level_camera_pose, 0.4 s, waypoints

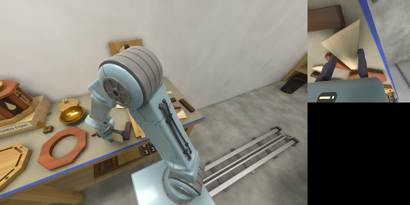R -232 559 272, 0 100 0, 10 0 -100, 53. Base. Head -22 45. Camera 1456, 0 71 71, 100 0 0
R442640318500600500510500400053 B500500500 E500500

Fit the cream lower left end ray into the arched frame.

R459638333500600500444500417048
